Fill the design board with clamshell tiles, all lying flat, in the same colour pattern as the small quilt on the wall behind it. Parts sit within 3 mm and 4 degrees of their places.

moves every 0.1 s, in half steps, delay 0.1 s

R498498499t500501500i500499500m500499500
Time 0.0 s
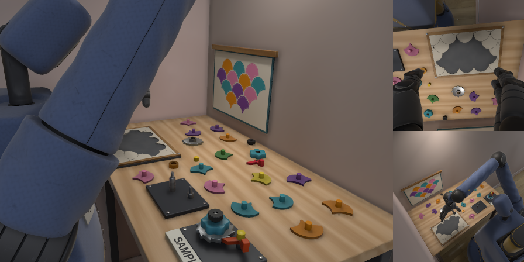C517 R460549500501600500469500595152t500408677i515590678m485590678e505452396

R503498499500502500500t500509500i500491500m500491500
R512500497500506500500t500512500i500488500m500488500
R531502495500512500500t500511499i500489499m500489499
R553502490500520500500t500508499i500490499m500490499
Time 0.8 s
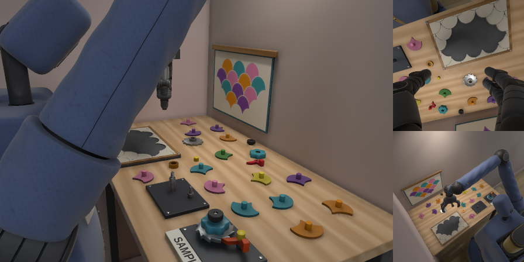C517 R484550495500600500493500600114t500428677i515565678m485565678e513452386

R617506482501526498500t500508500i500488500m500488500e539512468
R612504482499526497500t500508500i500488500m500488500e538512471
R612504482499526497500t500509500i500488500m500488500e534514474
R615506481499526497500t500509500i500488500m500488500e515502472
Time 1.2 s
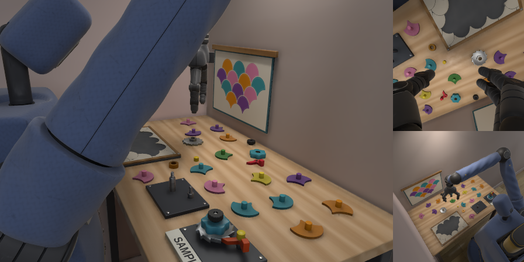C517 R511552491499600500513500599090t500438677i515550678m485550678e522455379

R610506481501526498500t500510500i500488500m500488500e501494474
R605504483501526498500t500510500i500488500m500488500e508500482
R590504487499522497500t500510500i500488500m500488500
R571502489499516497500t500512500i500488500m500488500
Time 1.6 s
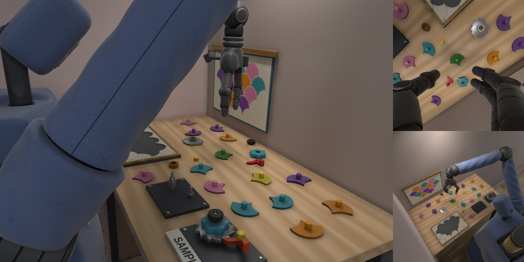C517 R535554487499600500532500595064t500450677i515536678m485536678e525455374

R545500494501508498500t500512500i500488500m500488500
R521500497t500512500i500488500m500488500
R507498499t500512500i500495500m500495500
Rt500512500i500495500m500495500
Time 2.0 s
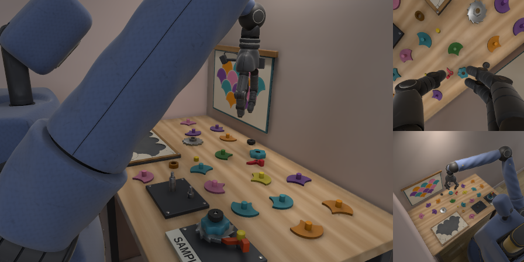C517 R542554485499600500535500594037t500464677i515523678m485523678e527456373

Rt500513500i500497500m500497500
Rt500501500i500498500m500498500
Rt500503499i500495499m500495499
Ri500499500m500499500
Rt500506499i500498499m500498499
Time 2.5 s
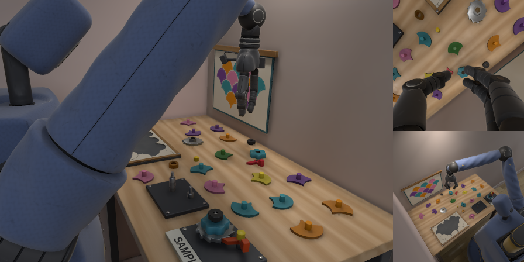C517 R542554486500600500535500594023t500474676i515519678m485519678e527456373

R496498503t500505499i500499499m500499499
Rt500504500i500501500m500501500
Rt500500501i500499500m500499500
Rt500501501i500502501m500502501
Rt500501500i500499500m500499500
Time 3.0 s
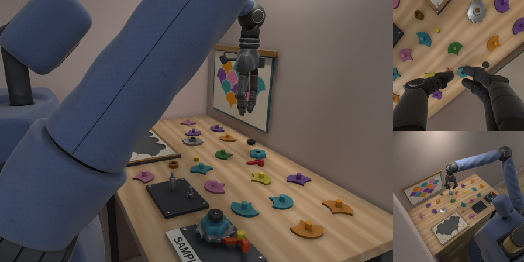C517 R542554486500600500535500594018t500479676i515519678m485519678e527456373

Rt500501500i500502501m500502501
hold
Re505494504
Re509488504
Re515486505
R497502501500502500500e520488505
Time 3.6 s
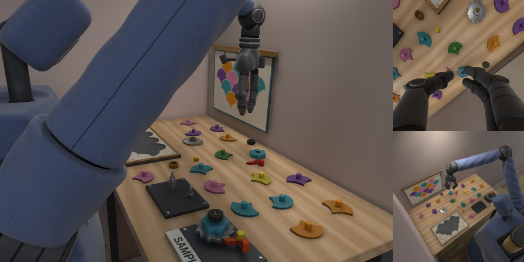C517 R542554486500600500535500594019t500479676i515520678m485520678e528454374

Re522484504
Re524482505
Re523482507
Re522482506
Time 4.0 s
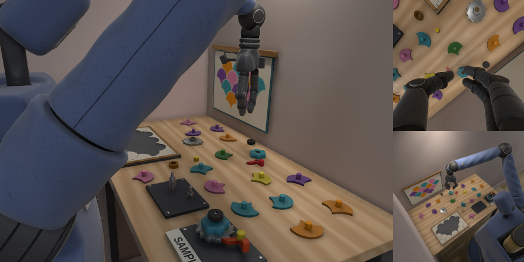C517 R542554486500600500536500593019t500479676i515520678m485520678e532449374

Re522482506
Re522482506
R497498501e519484507
R497496501e517486506
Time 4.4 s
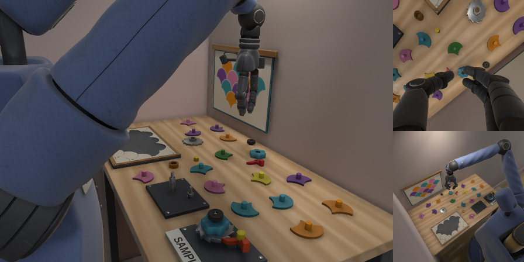C517 R541554486500600500536500593019t500479676i515520678m485520678e536445375

Re515490507
Re511492505
hold
hold
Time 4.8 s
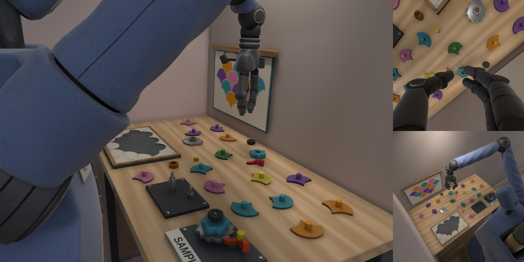C517 R541554486500600500536500593019t500479676i515520678m485520678e538442376

hold
hold
hold
hold
B496503502
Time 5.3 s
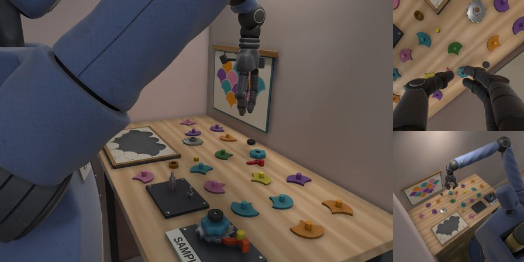C517 R541554486500600500536500593019t500479676i515520678m485520678e538442376

B489510507
B480518513
R491496505 B472525518
B465531523
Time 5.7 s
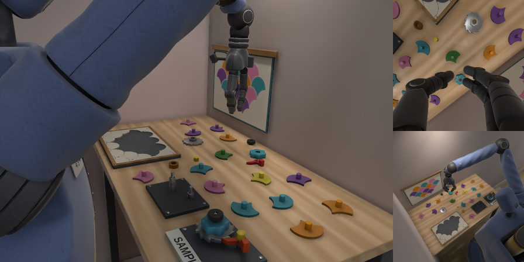C517 R528554495499600500532500595019t500479676i515520678m485520678e528442385

B459536527
B455540529
B453541530
B453541530
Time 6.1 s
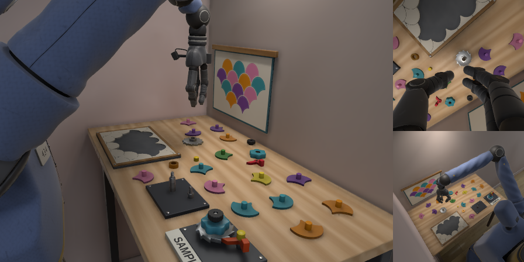C517 R489554517500600500523500597019t500479676i515520678m485520678e505442405

B454540529
B459537527
B464532524
B471526519
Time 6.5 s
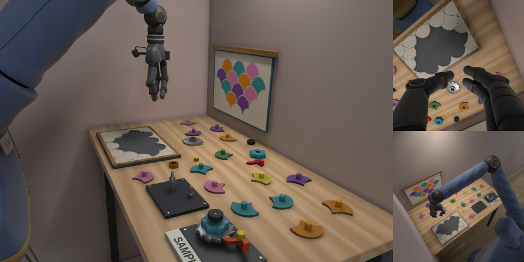C517 R461554531500600500516500599019t500479676i515520678m485520678e480442422

B479519514
B487511508
hold
hold
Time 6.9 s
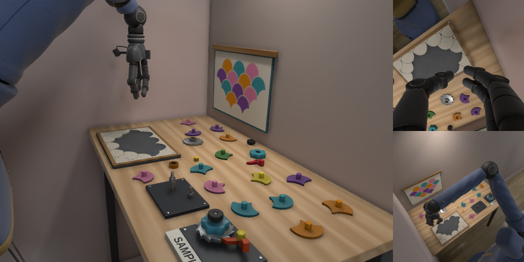C517 R449554535500600500513500599019t500479676i515520678m485520678e472443427

hold
hold
hold
hold
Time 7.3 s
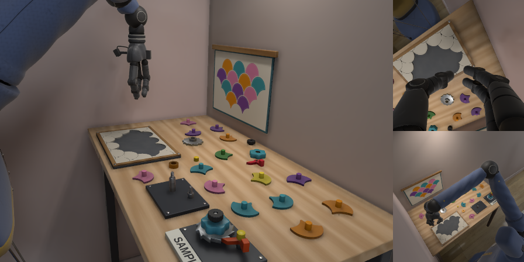C517 R449554535500600500513500599019t500479676i515520678m485520678e472442427

hold
R506502501500504500500
R519508502500510500500
R539516503500518500500
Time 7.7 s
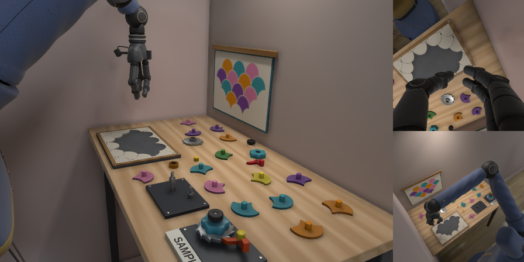C517 R452555535500600500517500599019t500479676i515520678m485520678e473444427

R557524505500526500500
R574530508500530500500e529530505
R583534508498532499500
R583534506499532497500
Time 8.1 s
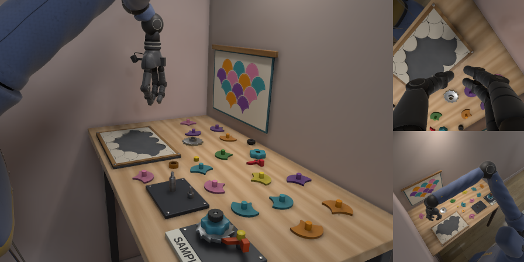C517 R468562536499600500538501593019t500479676i515520678m485520678e480450428

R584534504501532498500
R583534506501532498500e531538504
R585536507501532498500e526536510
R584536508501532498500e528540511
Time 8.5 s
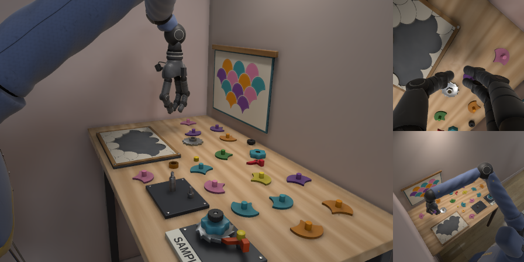C517 R487570537499600500559501580019t500479676i515520678m485520678e487458428

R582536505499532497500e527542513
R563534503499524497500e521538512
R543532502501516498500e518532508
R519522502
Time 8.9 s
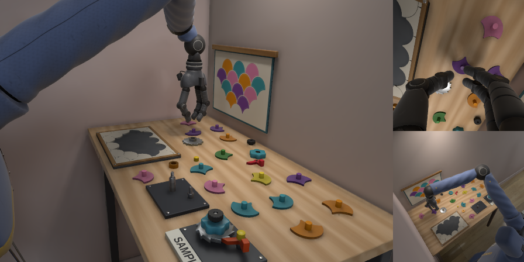C517 R502579538499600500574501568019t500479676i515520678m485520678e492466430

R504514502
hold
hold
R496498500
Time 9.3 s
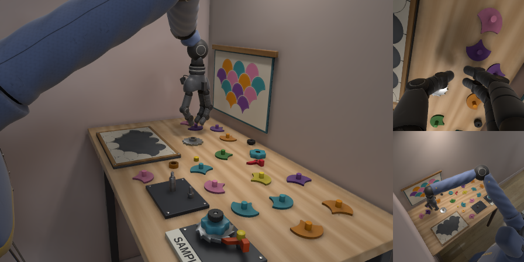C517 R503581538500600500574500567019t500479676i515520678m485520678e493467430

hold
R497498501
R499494511500502500500
R500490520500504500500
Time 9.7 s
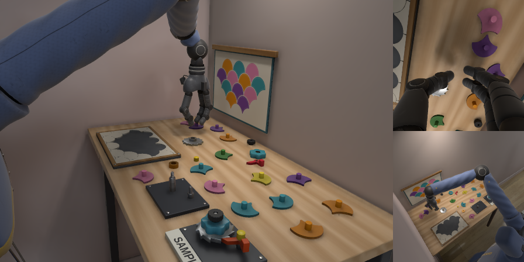C517 R503580539500600500574500567019t500479676i515520678m485520678e492467431

R500492533500508500500
R501494545501510498500
R502496552499512497500
R501498549498512499500
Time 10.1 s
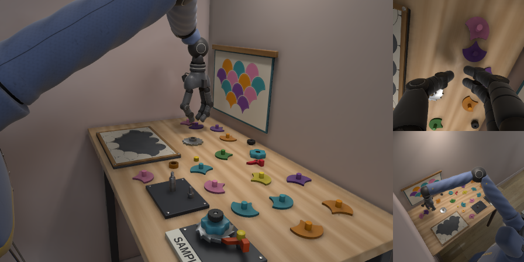C517 R504579548500600500579500561019t500479676i515520678m485520678e489470440

R501502549500512500500e476520551
R503502546501512498500
R501502531501508498500
R499504517501504498500
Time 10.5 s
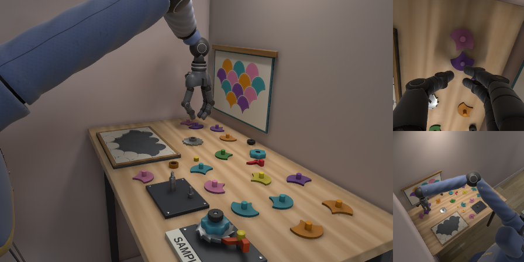C517 R505580557500600499584500554019t500479676i515520678m485520678e484473449

hold
hold
hold
R498506504
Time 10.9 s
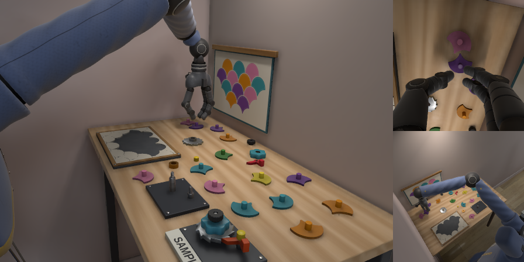C517 R505581558501600500584500554019t500479676i515520678m485520678e484474450

R498516508
R498524508
R497524505i500499500m500499500
R498520504t500503499i500497499m500497499
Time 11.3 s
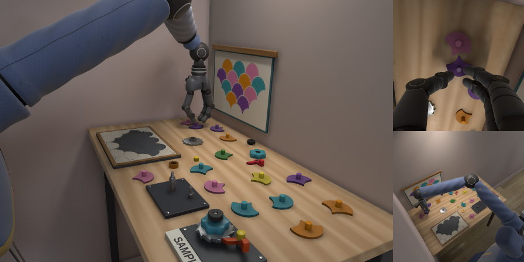C517 R505586560500600500584500554019t500479676i515520678m485520678e484477452

R497518501t500503500i500496500m500496500
R498512499t500504500i500495500m500495500
R498504499t500503501i500495500m500495500
Rt500500501i500499500m500499500
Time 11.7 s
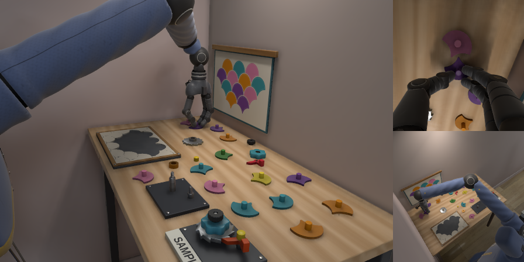C517 R505589560501600500584500554010t500482676i515515678m485515678e485479452

Rt500503499i500497499m500497499
Rt500504499i500496499m500497499
hold
Rt500503499i500497499
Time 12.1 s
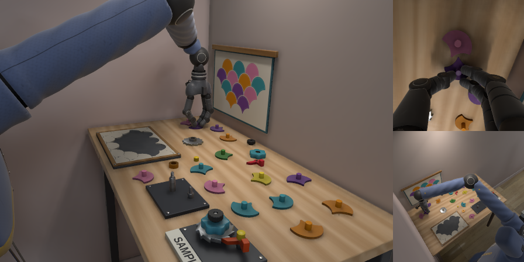C517 R505589560500600500584500554006t500484676i515514678m485512677e485479452

R497490501t500503499i500496499m500498500
R496478498
R489458490500490500500e490476493
R479442479500480500500e487458481
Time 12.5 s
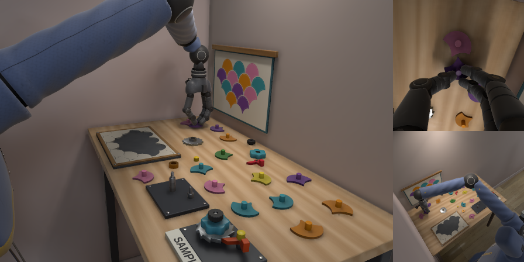C517 R504584559500600500582500557005t500485676i515514678m485511677e484476450

R460442457500468500500e495446458
R441452437500458500500e505442436
R434468425500456500500t500502499i500497499e511450428
R429484421499456502500e512460431
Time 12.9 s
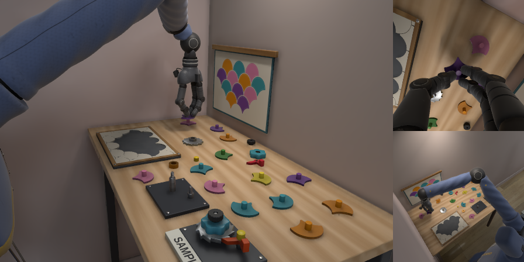C517 R493574546501600501563499578005t500485676i515514678m485510677e485462437

R427492420499454502500m500501500e513466433
R425496419499454502500e512468437
R425500419499454502500i500496499e510472441
R425500419497454501500t500503499m500499500e507476443
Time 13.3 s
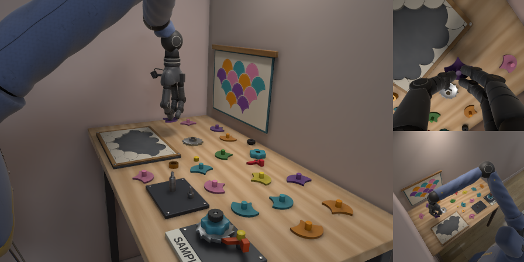C517 R478573528501600501532499595006t500484676i515514678m485511677e487454421

R425500419497454501500e506478445
R425500419497454501500e503478446
R425500419499454502500e502480448
R425504419499454502500e503482451
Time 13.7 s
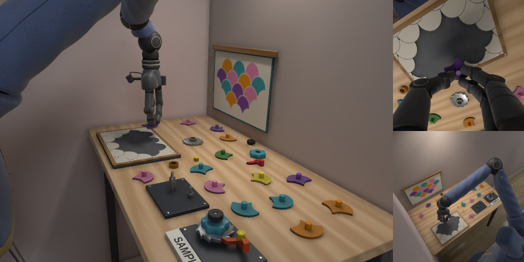C517 R462574510501600501498499600005t500485676i515514678m485510677e487448408

R427512420496454503500t500502500i500497499m500501500e503488460
R434522429496458503500e505496471
R454534452499466502500t500501500
R474540475499476502500m500501500
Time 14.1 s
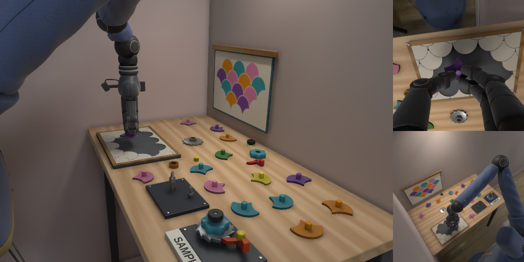C517 R448578495501600501466499594006t500484677i515514678m485511677e488446401

R489532490497488501500i500498499
R496518498
hold
Rt500501499m500501500
